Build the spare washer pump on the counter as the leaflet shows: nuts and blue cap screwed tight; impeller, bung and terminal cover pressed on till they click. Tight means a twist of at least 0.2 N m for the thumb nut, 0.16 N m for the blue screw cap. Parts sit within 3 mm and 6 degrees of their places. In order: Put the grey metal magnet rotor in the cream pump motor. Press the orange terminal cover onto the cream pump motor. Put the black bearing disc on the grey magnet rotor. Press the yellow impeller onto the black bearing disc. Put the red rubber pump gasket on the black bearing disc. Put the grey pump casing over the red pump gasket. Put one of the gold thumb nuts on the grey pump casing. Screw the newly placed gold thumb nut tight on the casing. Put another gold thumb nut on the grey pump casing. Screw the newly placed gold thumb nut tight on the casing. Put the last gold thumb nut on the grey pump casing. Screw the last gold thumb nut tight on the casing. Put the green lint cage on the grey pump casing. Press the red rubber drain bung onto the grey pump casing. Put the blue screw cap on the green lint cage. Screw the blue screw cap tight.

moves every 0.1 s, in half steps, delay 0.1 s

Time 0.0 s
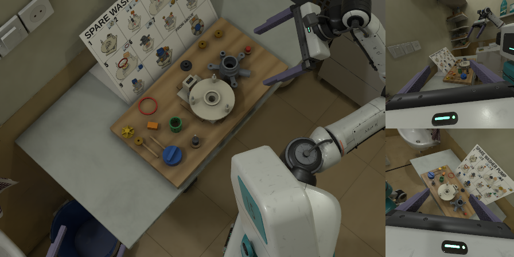C569 R539787408432573501490489599128e626795381 L438789300530507595595510469128e456839203

hold
B500500494
B499500480
R502500501 B498500463
L501500503 B497500449
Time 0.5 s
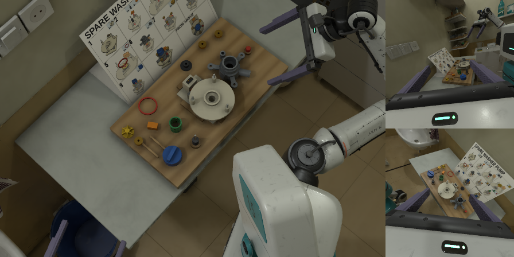C569 R546787408432573505496489599128e632795376 L439789307536507593592510463128e452839208

L501500503 B497500442
R503500499 B497500443
B497500451
R500500500 B498500464
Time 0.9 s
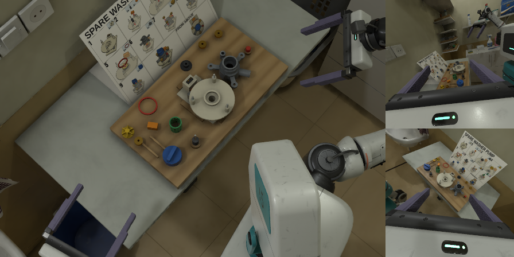C569 R572787406434573517514489598128e648795360 L447789326553507585584510447128e442839225

R497500501 B499500482
L498500499
R496500500 L499500497
hold
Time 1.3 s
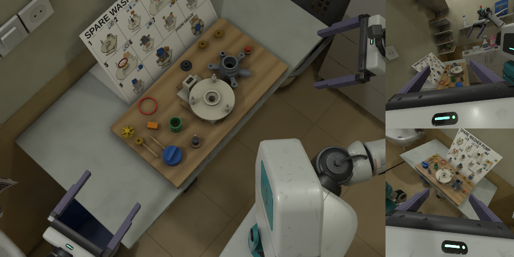C569 R573787405434573518516489598128e650795357 L448789327554507584583510446128e440839228

hold
hold
hold
R497502501498500499500
R490506502496502500500e495500511
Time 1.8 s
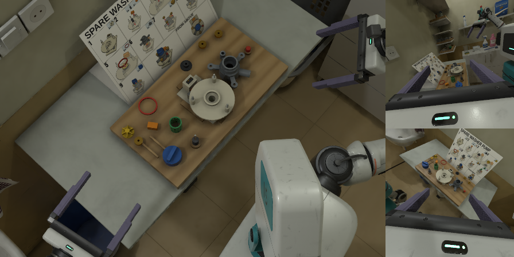C569 R573787405435573518516490598128e650794357 L448789327554507584583510446128e440839228

R482512505491504500500e492504523
R473516507487504499500e489506533
R465522508486506498500e484504541
R456524509481508498500e479506550
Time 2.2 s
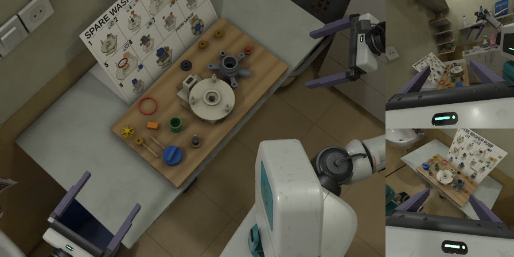C569 R566791407436576513520500598128e648796364 L448789327554507584583510446128e441839228

R447528506479508497500e474508556
R438532505478510494500e466504564
R431532501477512492500e460498568
R425534496477514487500e451494572
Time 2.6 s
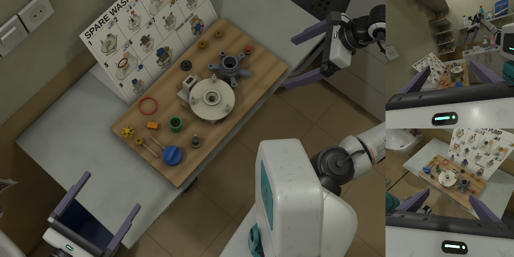C569 R554797408440579505527515595128e641796378 L448789327554507584583510446128e440839228

R420534492480514486500e443494573
R416534486482516485500e437488575
R415534479485520484500e430482571
R415534474489520482500
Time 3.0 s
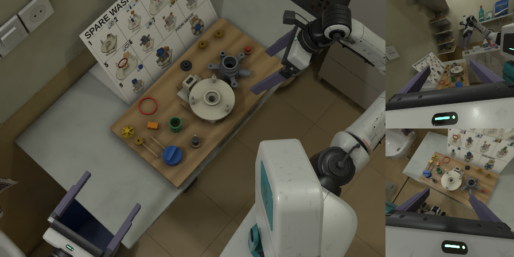C569 R535805405450587500541524588128e627794395 L448789327554508584583510446128e440839228

R419532470493522481500
R421532466497524483500e412468552 Le502500501
R424530463502524486500e413460541
R432526462508526488500e411454532
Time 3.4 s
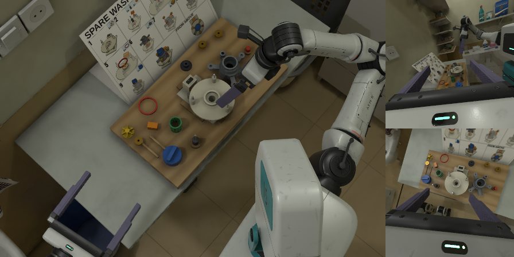C569 R516813397464593507561518577128e607786408 L448789327554507584583510446128e441839228

R439526461509526489500e410454525
R444524463512526492500e407452515
R450522466515526496500e413450507
R457520469518524499500e419452498
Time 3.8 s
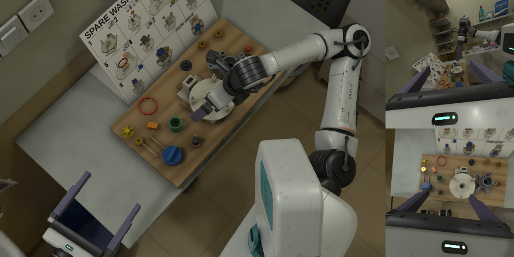C569 R505818390472594521575507566128e586775412 L448789327554508584583510446128e441839228

R462518472519522502500e425450490
R468516474518520504500e430454485
R472512479517516506500e438458482
R477512483516514507500e446462479
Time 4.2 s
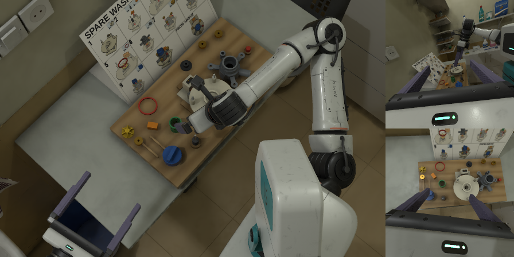C569 R497821385475589538584500554128e570765409 L448789327554507584583510446128e441839228

R480510486516512509500e453468478
R483508488514510508500e461474480
R489506491510508507500e469478481
R492504494506506505500e476482485
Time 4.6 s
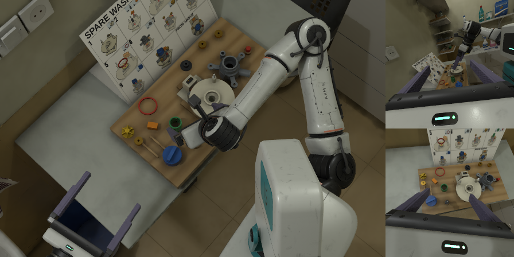C569 R493824382474582551589500546128e561759404 L448789327554507584583510446128e440839228

R493502497505504504500e483488490
R496502498504502502500e492494494
hold
hold
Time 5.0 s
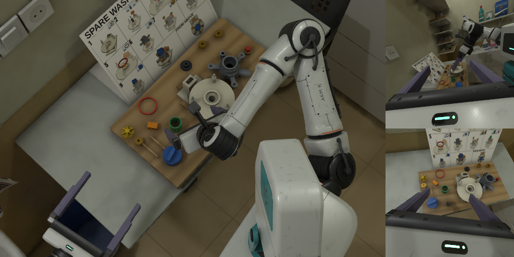C569 R493824382474581553589500545128e558757403 L448789327554507584583510446128e440839228

hold
hold
R504518495500504500500
R508538493500510500460
R509552491500516500460
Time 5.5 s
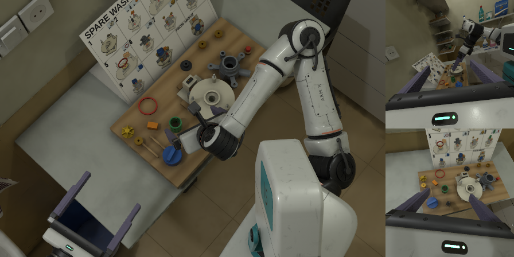C569 R493827381475581553590500543128e555758402 L448789327554507584583510446128e440839228

R509556489499520502460
R509550491498516499500
R508536493498510499460
R506520496500504500460
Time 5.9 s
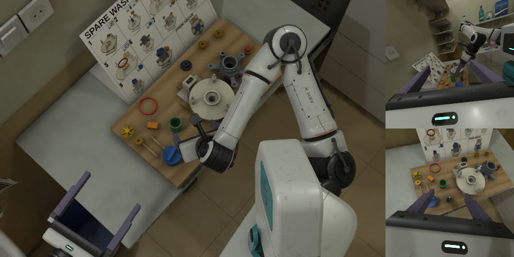C569 R495838379482581555595500531088e547761401 L448789327554507584583510446128e440839228

R501506498500500500460
R500500500500500500460
R500500500500500500471
hold
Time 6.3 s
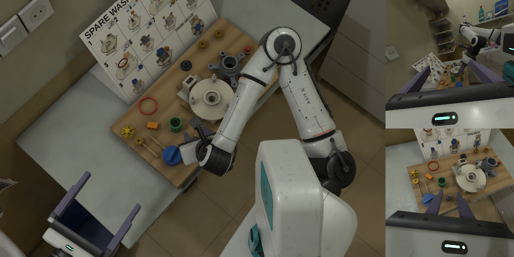C569 R496839379482581556595500530026e546762401 L448789327554507584583510446128e440839228

hold
R498514505
R496528509
R498532510
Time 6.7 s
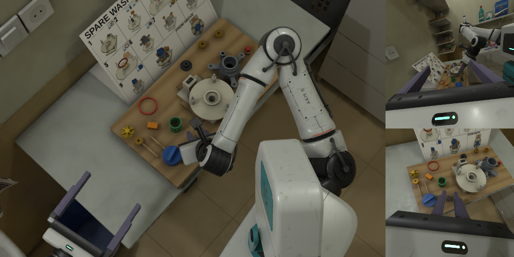C569 R495841379482581556595500530025e546764402 L448789327554507584583510446128e440839228

R498528508e497508503
R499522506
R498514504
R499508502
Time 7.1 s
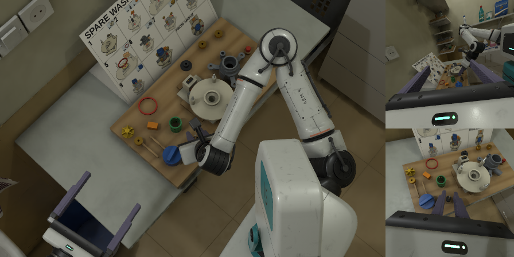C569 R495847381482581556595500530025e545766402 L448789327554507584583510446128e440839228

hold
R500500500
R500500500498500499475
hold
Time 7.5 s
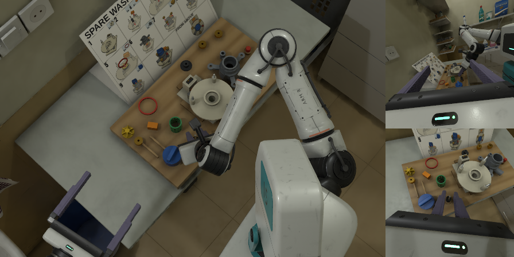C569 R495848381483581555595500530025e545766403 L448789327554507584583510446128e440839228

hold
hold
hold
hold
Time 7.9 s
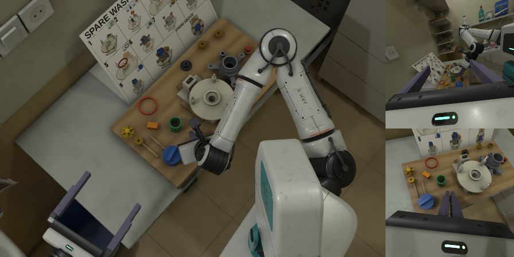C569 R495848381483582555595500530005e545766403 L448789327554507584583510446128e440839228

hold
hold
R499474502
R502446505
R509430524502496501500
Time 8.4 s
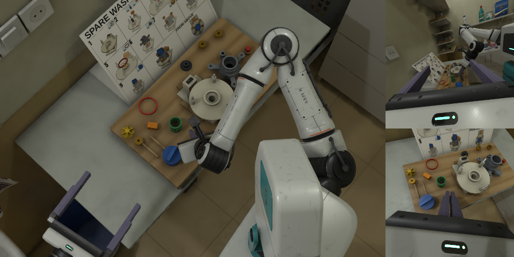C569 R495842382483582555595500530005e548763403 L448789327554507584583510446128e440839228

R520428547502490501500
R529442571500488500500
R536462589500488500500e630524529
R537480592502488501500e627536521
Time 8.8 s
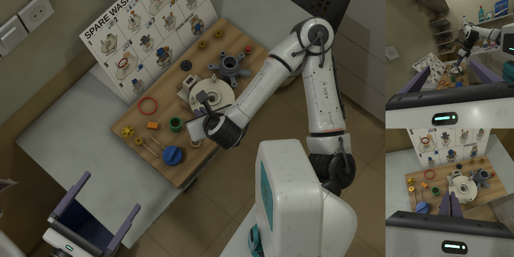C569 R502829399477582553592501539005e573764409 L448789327554507584583510446128e441839228

R534492584502490501500
R527506565503492499500
R518514543
R508510521
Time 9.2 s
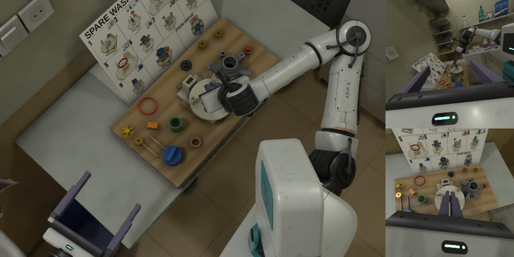C569 R507830411474581552590500544005e591773410 L448789327554507584583510446128e441839228

hold
hold
hold
R498516499
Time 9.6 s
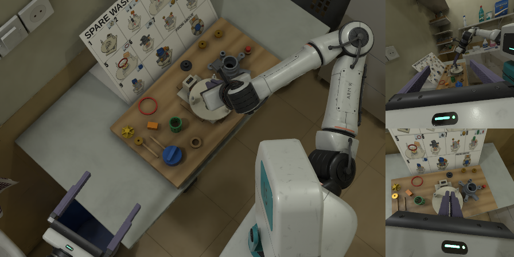C569 R508831412474581553590500544005e592774410 L448789327554507584583510446128e441839228

R498530499
R500528500
R501520498
R501512498
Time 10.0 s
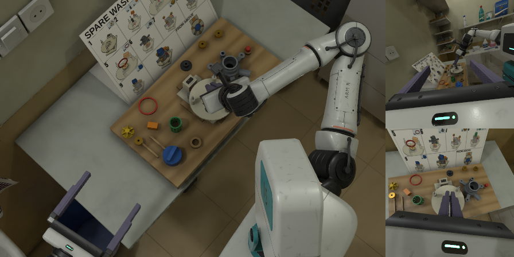C569 R507836412475581553590500544005e591776411 L448789327554507584583510446128e441839228

hold
hold
hold
R500512500
R500526500
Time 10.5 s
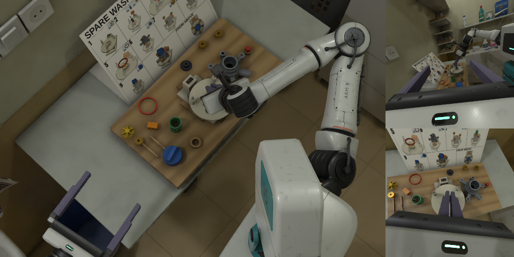C569 R507838412475581553590500544005e591776411 L448789327554507584583510446128e441839228

R500532500
R500530500
R500528500e501502503
R500522500
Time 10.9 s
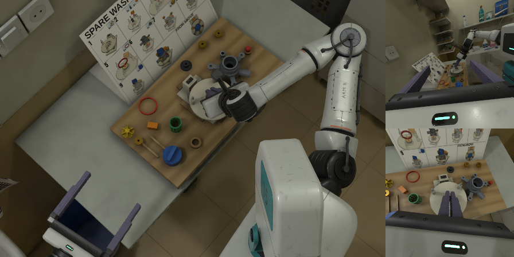C569 R507845412474581553590500544005e590778412 L448789327554507584583510446128e441839228

R500510500
hold
hold
R500502500500498500515
hold
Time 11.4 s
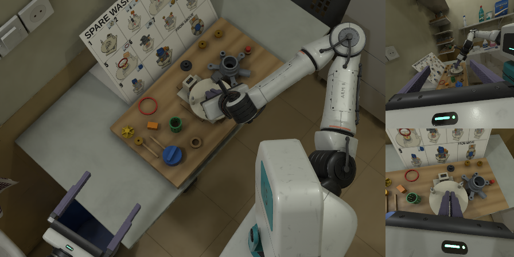C569 R507846412474581553590500544005e590778412 L448789327554507584583510446128e440839228

hold
hold
R500502500
hold
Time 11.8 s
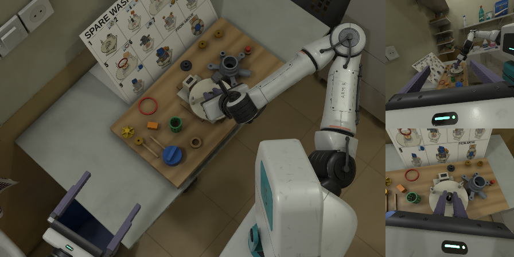C569 R507846412474581553590500544020e590779412 L448789327554507584583510446128e440839228

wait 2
R498474499500504500500
R495450498498508499500
R476436491498516499500
R454438481498526499530
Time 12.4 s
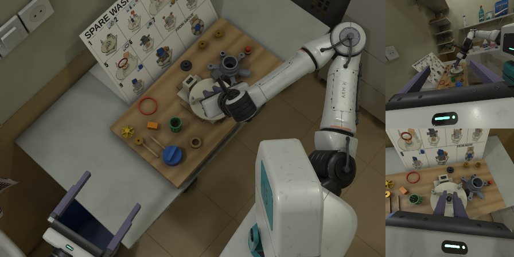C569 R505837411478581554592500538020e585774411 L448789327554508584583510446128e440839228

R432464471499532497500e371442483
R418498463501534498500e352456472
R416522462503536499500e350480462
R420534463502536501500e362502455
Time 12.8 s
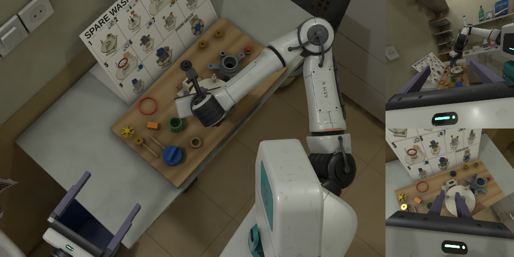C569 R491834404491582557599499516050e554765406 L448789327554508584583510446128e441839228

R422542464504536502500
R424544465506534501500
R425546466508528502500
R430546470507524503500
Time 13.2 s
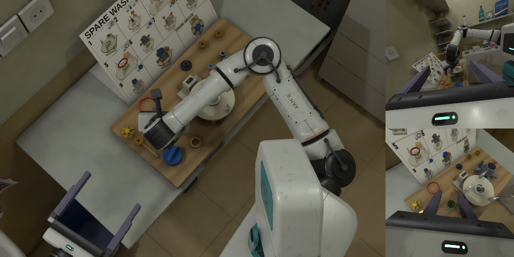C569 R473843397508580560599498489050e527771393 L448789327554508584583510446128e440839228

R448542479505516502500
R468536488504508502500
R485520495
hold
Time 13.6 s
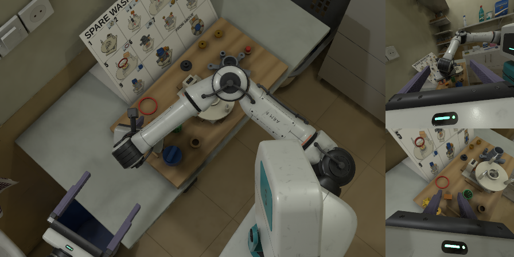C569 R463851392515578561597500477050e517777385 L448789327554508584583510446128e440839228

R499500502499500502500
hold
R499500502500500500500
R500500500
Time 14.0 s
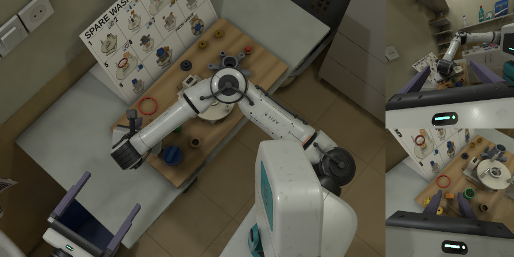C569 R463851393514578561597500477050e517777385 L448789327554507584583510446128e440839228

R502502501
R502516505500498500500
R503530508500496500500
R503532508501494498500
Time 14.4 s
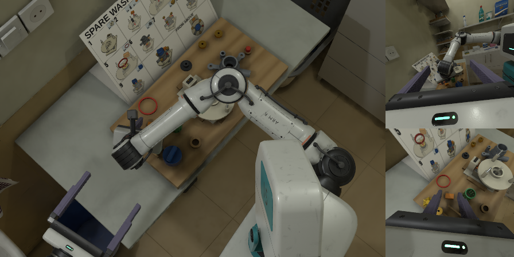C569 R464856394513578562598500479050e517779386 L448789327554507584583510446128e440839228

R503528508
R501522507500496500500
R502518505
hold
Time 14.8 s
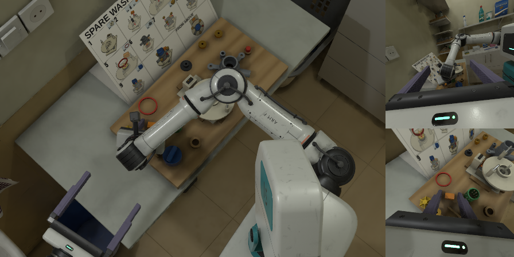C569 R464860395512577562598500481050e517781387 L448789327554507584583510446128e440839228

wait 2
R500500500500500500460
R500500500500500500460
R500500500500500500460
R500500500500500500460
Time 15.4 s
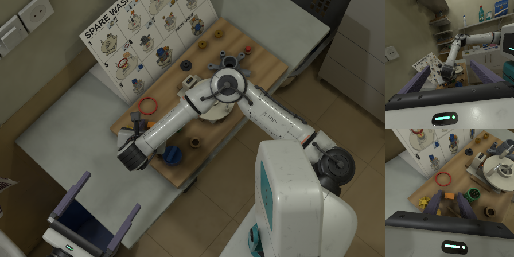C569 R464860395512577562598500481037e517781387 L448789327554507584583510446128e440839228

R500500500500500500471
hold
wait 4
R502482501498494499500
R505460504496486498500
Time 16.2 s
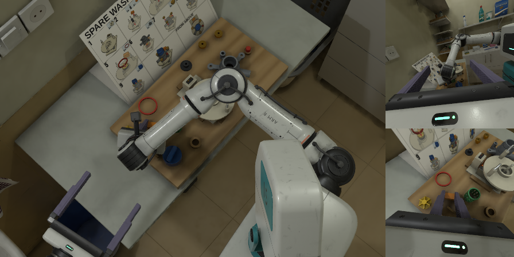C569 R464859395511578562599499483029e518780388 L448789327554507584583510446128e440839228

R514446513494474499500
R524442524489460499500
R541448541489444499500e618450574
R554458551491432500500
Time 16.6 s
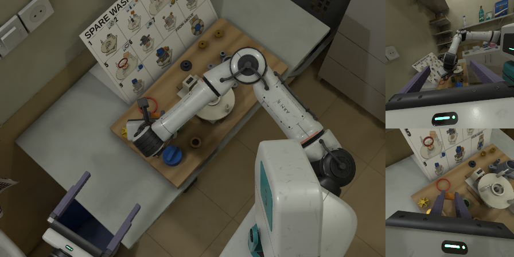C569 R470847401492581558599499514030e536770400 L448789327554507584583510446128e441839228

R561470554497430501500
R563480555503432503500
R557490553507442503500
R551496547509456504500
